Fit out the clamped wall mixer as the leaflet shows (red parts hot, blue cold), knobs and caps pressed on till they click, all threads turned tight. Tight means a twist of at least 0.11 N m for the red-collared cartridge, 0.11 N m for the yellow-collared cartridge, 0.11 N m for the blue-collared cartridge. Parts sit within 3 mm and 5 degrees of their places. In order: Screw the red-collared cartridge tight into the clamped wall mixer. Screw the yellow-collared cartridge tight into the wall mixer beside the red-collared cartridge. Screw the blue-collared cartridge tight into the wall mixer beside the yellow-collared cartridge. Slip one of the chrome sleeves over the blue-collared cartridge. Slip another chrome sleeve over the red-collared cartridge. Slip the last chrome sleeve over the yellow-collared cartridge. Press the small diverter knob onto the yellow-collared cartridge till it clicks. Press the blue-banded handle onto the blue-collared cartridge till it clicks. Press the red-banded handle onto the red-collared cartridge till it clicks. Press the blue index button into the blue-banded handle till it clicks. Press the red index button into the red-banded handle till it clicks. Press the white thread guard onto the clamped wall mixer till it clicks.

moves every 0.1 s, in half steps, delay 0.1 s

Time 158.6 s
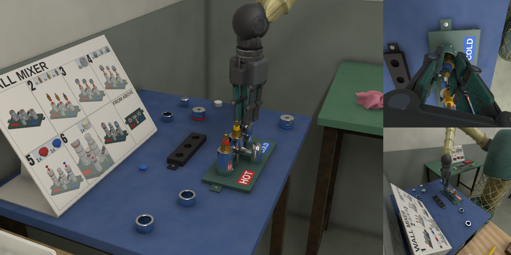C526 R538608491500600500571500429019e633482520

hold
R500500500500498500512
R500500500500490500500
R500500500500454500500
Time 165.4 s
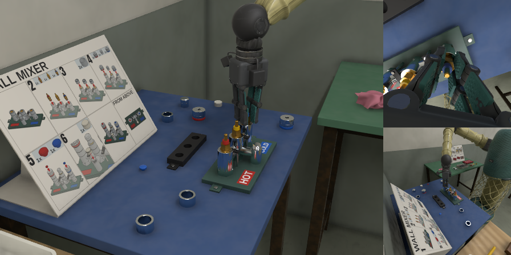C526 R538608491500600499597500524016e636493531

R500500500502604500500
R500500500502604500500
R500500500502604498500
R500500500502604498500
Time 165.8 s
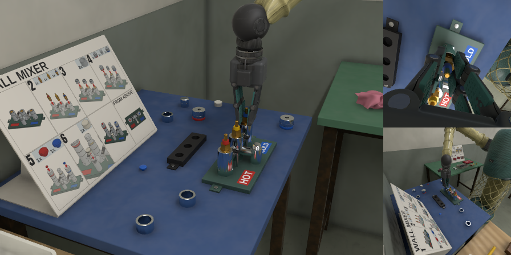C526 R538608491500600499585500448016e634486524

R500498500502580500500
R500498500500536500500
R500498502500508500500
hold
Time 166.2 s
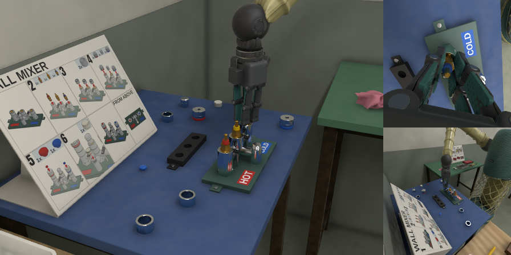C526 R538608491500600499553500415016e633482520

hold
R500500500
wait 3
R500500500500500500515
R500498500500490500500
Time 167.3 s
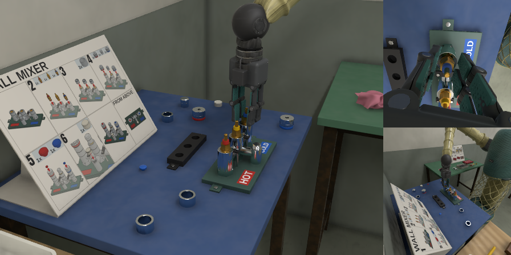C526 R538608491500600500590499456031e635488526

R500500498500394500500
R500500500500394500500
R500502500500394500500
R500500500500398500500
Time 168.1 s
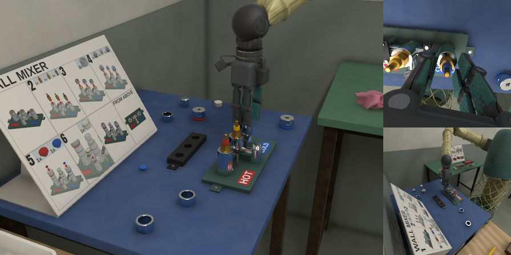C526 R538608491500600500541500591031e639502536

R500502498500400500500
R498500498500398500500
R500500500500398500500
R500500500500398500500
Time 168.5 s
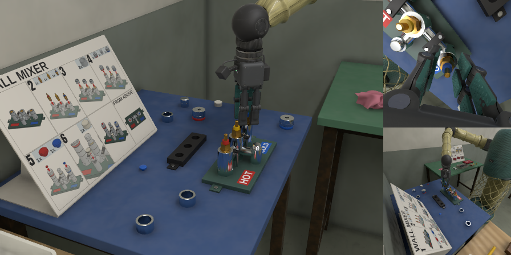C526 R538608491500600500465500594031e640507539

R500500498498398498500
R500500498498398498500
R500500500500398500500
R500500500500400500500
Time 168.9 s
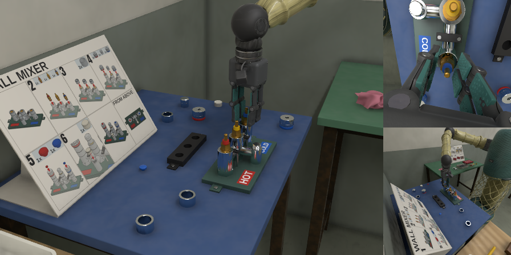C526 R538608491500600500409500542031e640512541

R500500500500400500500
R500500500500398500500
R500500500498398500500
R500500498498398500500
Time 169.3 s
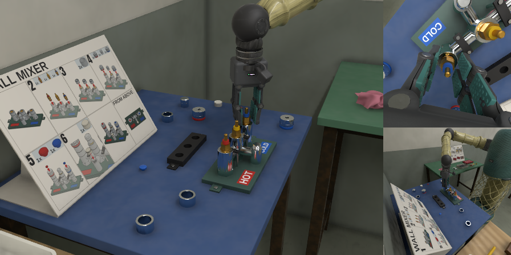C526 R538608491500600500406500466031e641516543

R500500498500398500500
R500500498500398500500
R500498500500398500500
R500500500500398500500
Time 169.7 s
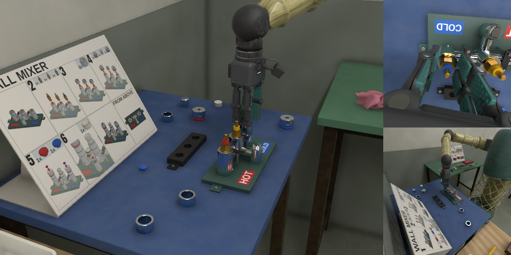C526 R538608491500600500457500410031e642519544

R500500500500404500500
R500500500500438500500
R500498498500478500500
R500500498
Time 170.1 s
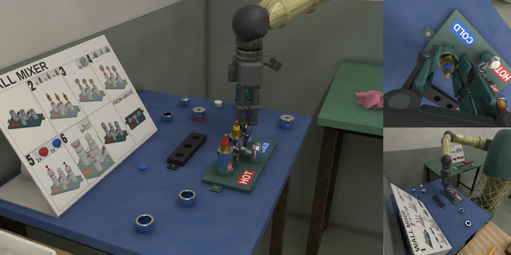C526 R538608491500600500503500400031e642521544

hold
R500500500500500500469
R500498500500502500500
R500498500500508500500
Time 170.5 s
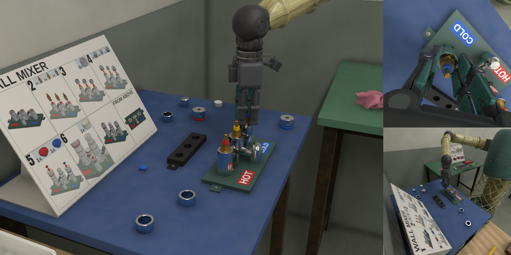C526 R538608491500600500503500400020e642521544

R500498500500542500500e500500500
R500498500502578500500
R500500500502596500500
R500500500500600500500
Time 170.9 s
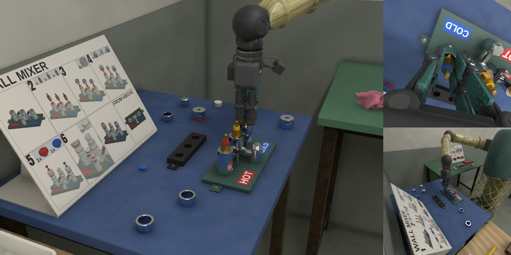C526 R538608491500600500454500411019e642519544

R500500500500600500500
R500500500502598500500
R500500500502598500500
R500500500500600500500e497490495
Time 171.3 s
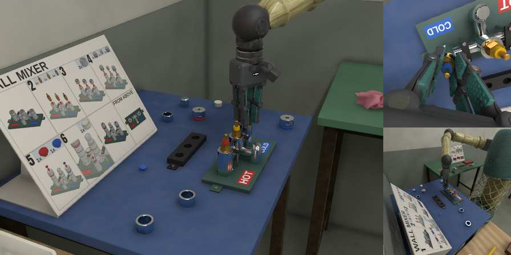C526 R538609491500600500406500467019e641516543

R500500502500598500500
R500498502502598500500
R502498500502600498500
R502498500500600500500
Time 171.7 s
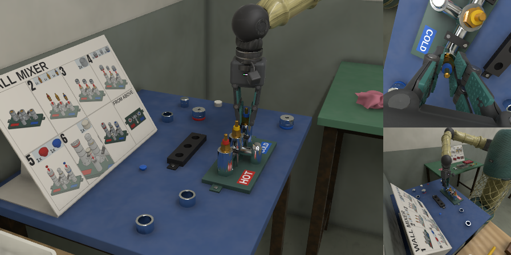C526 R538609491500600500409500541019e640512541

R502498500502600500500
R502498500502602498500
R502498500500604500500
R502498500502604500500
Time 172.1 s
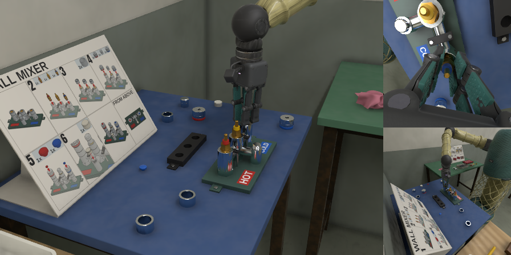C526 R538609491500600499465500594019e640508539

R502498500502604498500
R502498500500604498500e494480489
R502498500500604500500
R502498500502604498500
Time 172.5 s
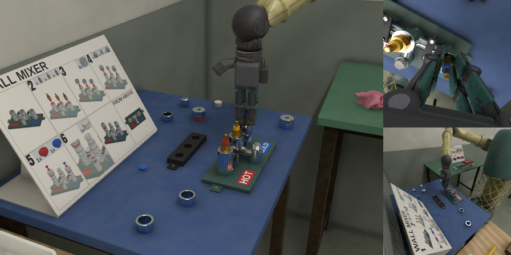C526 R538609491500600499542501591019e639503537

R502498500502592498500
R502498500500566500500
R502498500500544500500
R502498500502534498500
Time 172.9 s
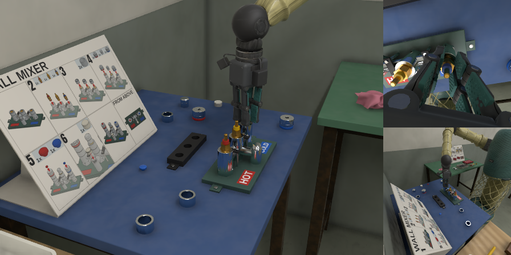C526 R538609491500600499583501556019e638498534

R500498500502534498500
R500498500500534500500
R500498500500544500500
R500498500502572498500
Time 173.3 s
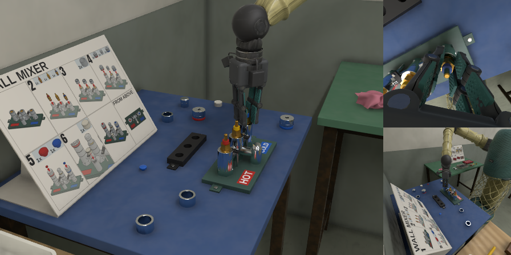C526 R538609491500600499596500529019e637496532

R500498500502596498500
R500498500502602500500
R500498500502602500500
R500498500500604498500
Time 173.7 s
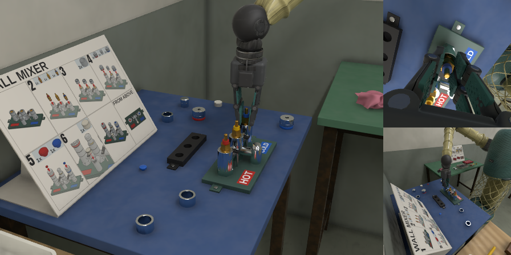C526 R538609491500600500590500456019e635488526

R500498500502588498500
R500498500502546498500
R500498500500514500500
hold
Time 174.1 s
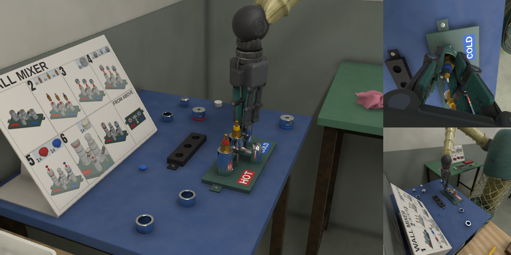C526 R538609491500600500564500423019e633484522

hold
R500498500500498500512
R500498500500490500500
R500498500500452500500
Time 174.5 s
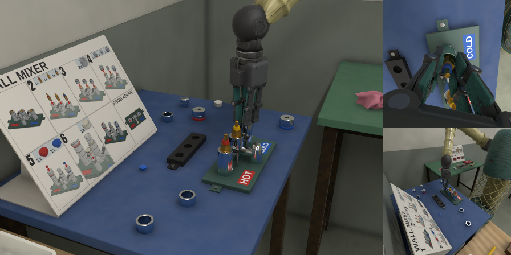C526 R538609491500600500567500425032e633484523

R500500500500412500500
R500502500500396500500
R500502500500394500500
R500500498500394500500
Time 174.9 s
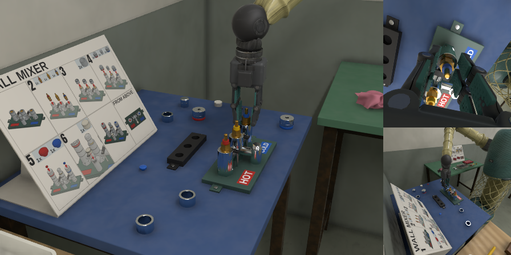C526 R538609491500600500599500489031e636492529

R500500498500394500500
R500500500500396500500
R500500500500398500500
R500500498500398500500
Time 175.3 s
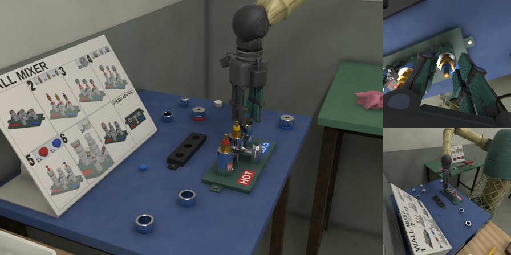C526 R538609491500600500577500564031e638499534

R500500498500398500500
R500500500500398500500
R500502500500398498500
R500500498498398498500
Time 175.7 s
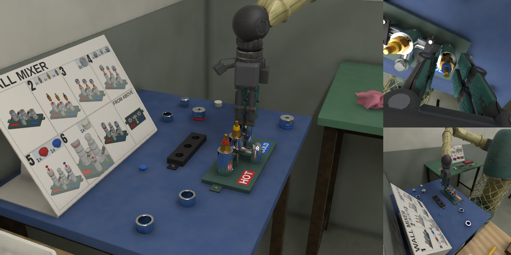C526 R538609491500600500509500600031e639505538

R500500498498398500500
R500498500500398500500
R500500500500398500500
R498502498500398500500
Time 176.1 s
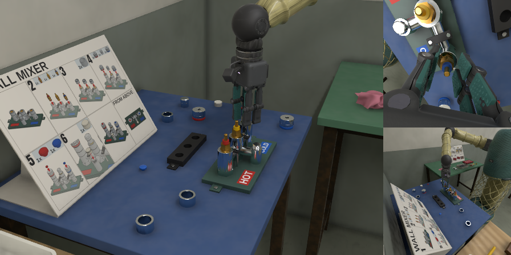C526 R538609491500600500436500577031e640510540

R500500500500400500500
R502498500500400500500
R500500500498398500500
R498500498498398498500
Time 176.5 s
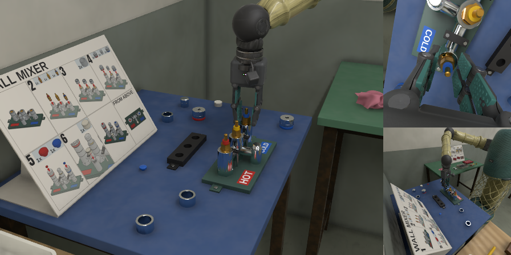C526 R538609491500600500400500509031e641514542

R500500498500398498500
R500500498500398500500
R500500500500400500500
R500500500500398500500
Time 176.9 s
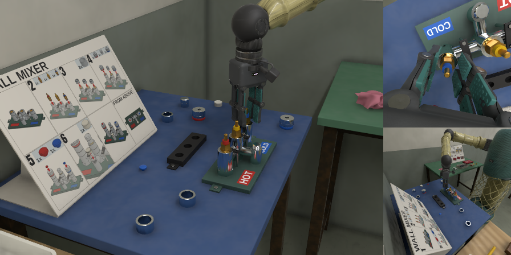C526 R538609491500600500422500437031e641518543

R500500500500398500500
R500500498500398500500e505520507
R500500498498398500500
R500500500498404500500
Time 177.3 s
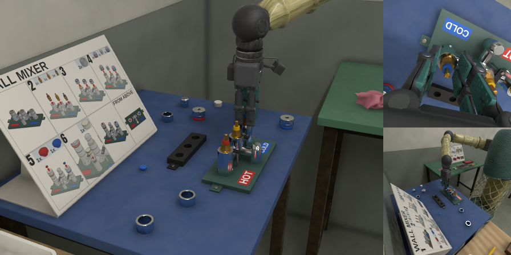C526 R538609491500600500490500401031e642522544

R500500502500438500500
hold
R500500498500496500500
hold
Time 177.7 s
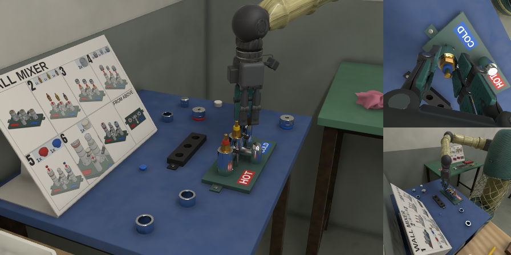C526 R538609491500600500518500402031e642522545

hold
R500498500500504500469
R500498500500512500500
R500500500502546500500
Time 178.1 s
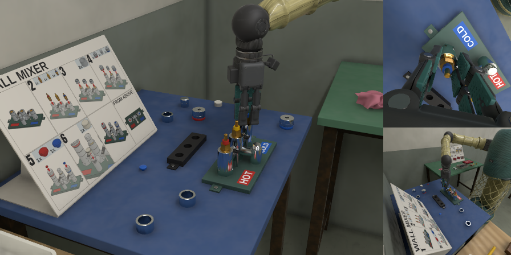C526 R538609491500600499514499401017e642522545

R500500500502582500500
R500500500500598500500
R500500500500602500500
R500500500502602500500e500490498
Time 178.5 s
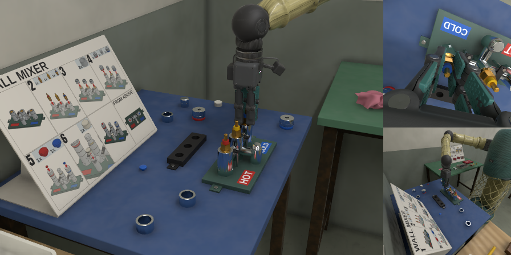C526 R538609491500600500447500415016e641519544

R500500500500600500500
R500500500500600500500
R500500500502602500500
R500500500502602500500
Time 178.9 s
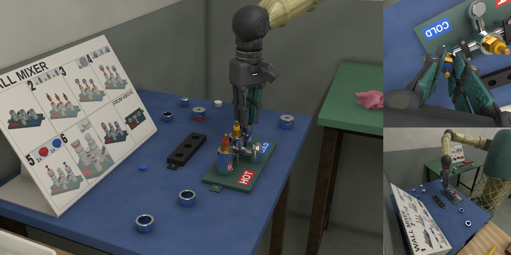C526 R538609491500600500403500476016e641517543

R500500500502600500500
R500500500502600500500
R500500500502602500500
R500500500502602500500
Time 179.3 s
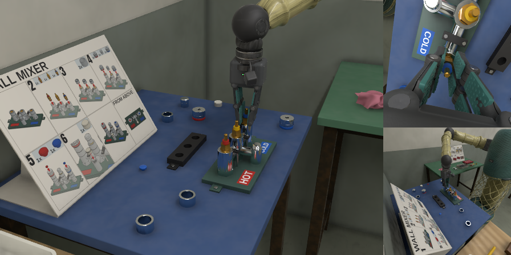C526 R538609491500600500414500551016e640512541

R500500500502600500500
R500500500502602500500
R500500500502602498500
R500500500502600498500
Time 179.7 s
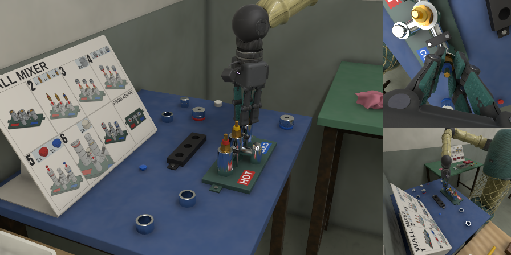C526 R538609491500600500475500597016e639508539

R500500500502600500500e496482491
R500500500502602500500
R502500500502602500500
R500500500502600500500
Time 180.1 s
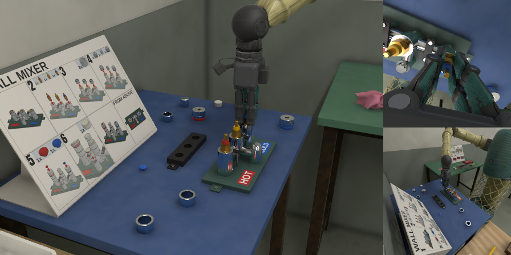C526 R538609491500600500550501587016e639503537

R500500500502594498500
R500500500502584500500
R500500500502568500500
R500500500500552498500
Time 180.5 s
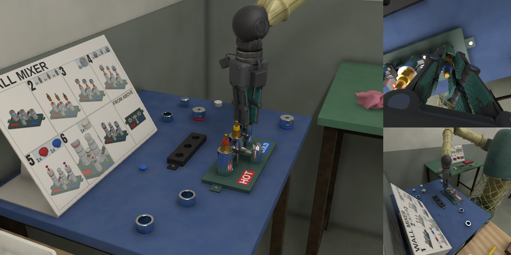C526 R538609491500600500591500541016e637498534

R500500500500528498500
R500500500502510500500
hold
hold
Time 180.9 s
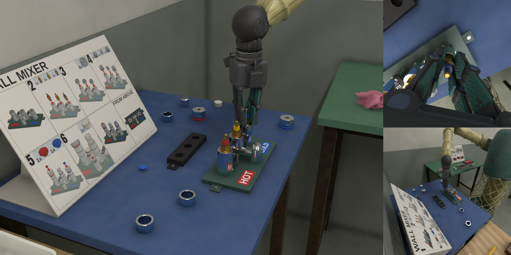C526 R538609491500600500595500530016e637497533

R500500500500502500515
hold
hold
hold
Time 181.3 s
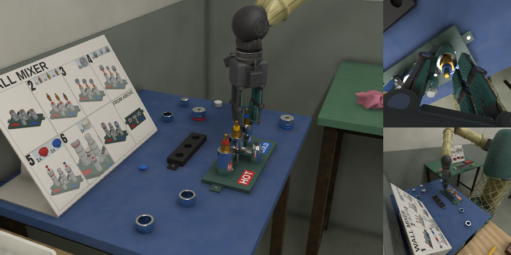C526 R538609491500600500596500529031e637497533

hold
hold
R500462500502498500500
R497426504505494503505
R481418515510486510500
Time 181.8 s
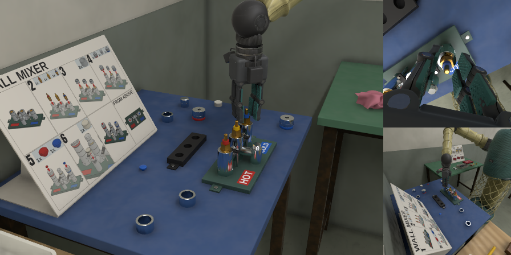C526 R537601491499600502595501531035e639492532

R464436527515476515506
R442466544519472518500
R432494554521472518504
R428512555521472518500
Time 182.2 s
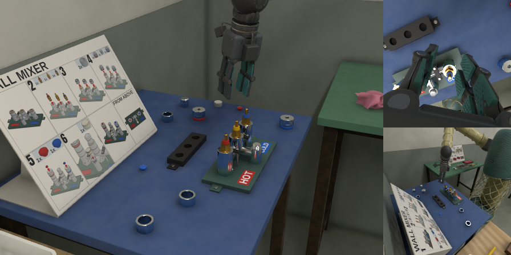C526 R526593500485598513587507550045e639488530

R428522553519472518504
R430530553521472518500
R432534556520472520500
R433536552520472520500
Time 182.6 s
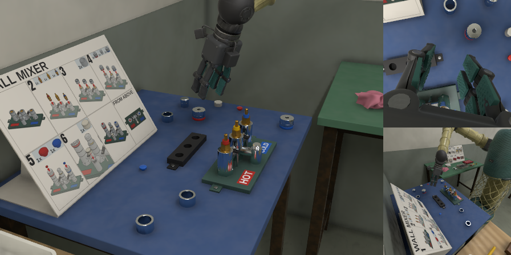C526 R511598512468592522573509568049e634494529

R435538550520472520500
R433540550520472520500
R435542552520472520500
R435542550520472520500
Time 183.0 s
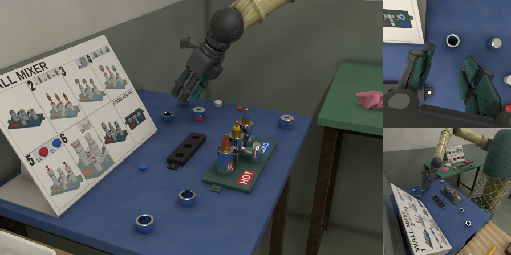C526 R496607524451583527556506583049e629503529

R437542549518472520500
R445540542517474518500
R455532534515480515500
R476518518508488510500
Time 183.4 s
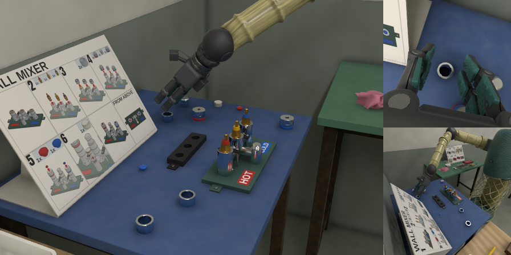C526 R484615533437573526539500592049e625514528

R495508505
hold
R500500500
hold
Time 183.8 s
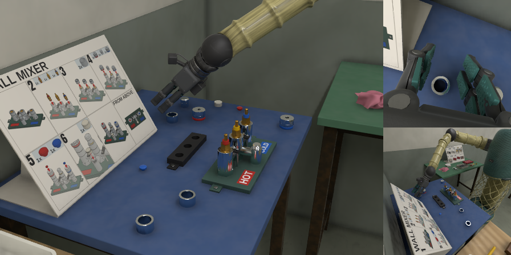C526 R483616534435571526537500593049e625515528

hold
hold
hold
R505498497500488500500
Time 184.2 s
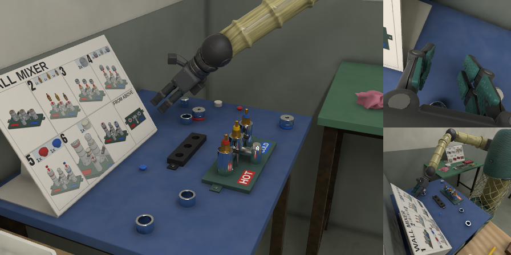C526 R483616534435571526537500593049e625515528

R511496494500476498500
R517496495500470498500
R518498491500466500500
R516500491500466500500
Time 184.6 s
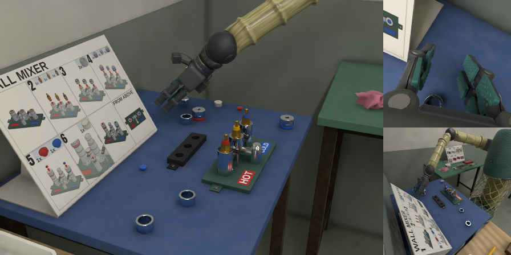C526 R486616532431572512516500599049e630514533

R516500491498466498500e540538545
R518500491498466498500e550562555
R520500494498464500500e550578555
R518500491498464500500
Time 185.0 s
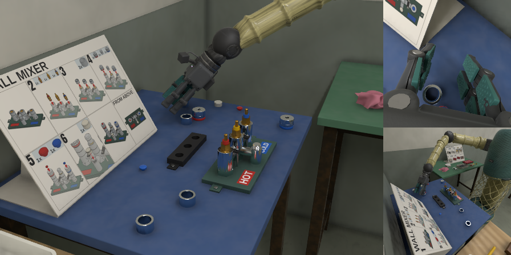C526 R490615531431573494491500600049e639525543

R518502491500464500500
R518502491500464500500
R520502492498464500500
R518502493498468500500
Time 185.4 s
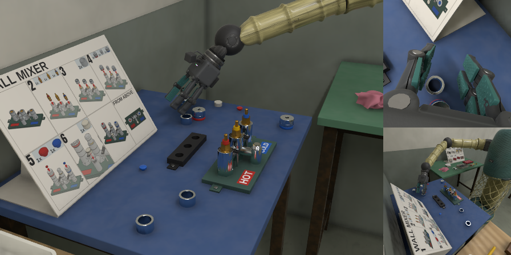C526 R494616529436573476465500594049e647540549

R513502494498474502500
R507502495498484502500
hold
hold
